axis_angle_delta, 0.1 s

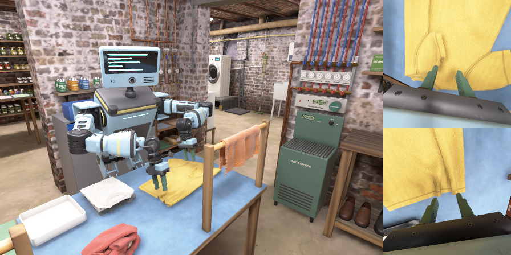R 617 -157 889, 23 1 -97, 96 14 23, 44. L 497 145 888, 24 1 -97, -96 -13 -24, 44. Base. Camera 1345 -670 1478, -68 66 -32, 70 72 1

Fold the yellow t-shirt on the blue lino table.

right position: -2.9 -0.5 1.7; rotation: -0.01 1.00 0.06 4.2; gripper: 4.1
left position: -2.8 -0.4 1.8; rotation: -0.02 1.00 0.01 4.5
base: 0.0 0.0 0.0
